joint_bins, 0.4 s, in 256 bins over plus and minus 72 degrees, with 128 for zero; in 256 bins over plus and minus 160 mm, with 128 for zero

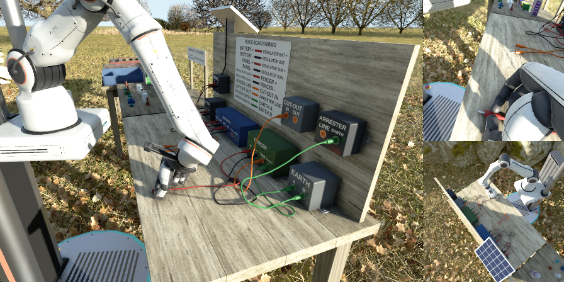R joints 27 51 102 -135 -80 75, 393 -111 -3, -42 -3 -91, -6 100 -1, 0, tips 25 52 154, 26 78 156, 9 62 92, -14 58 83, -30 58 75. Torso joints 591. Base. Camera 520 -806 495, 6 91 -42, 100 -7 0

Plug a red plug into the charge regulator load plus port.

129 122 132 131 126 130 0 129 136 123 130 120 123 128 130 125 128 130 126 127 129 126 128 128 128 128
